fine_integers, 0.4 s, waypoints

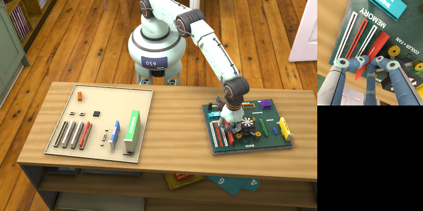R 580 382 56, -1 3 -100, -18 98 3, 1, tips 0 -11 145, 4 6 146, -5 6 144. Base. Camera 1472 191 1176, -67 -9 -74, -9 100 -4
57967,38151,5556,2897,-31252,-440,117,0,-1110,14450,389,565,14555,-534,569,14373,0,0,0

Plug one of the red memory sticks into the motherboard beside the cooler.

57913,38150,7254,2904,-31254,-446,294,0,-1194,14408,461,660,14520,-617,671,14341,0,-13,1
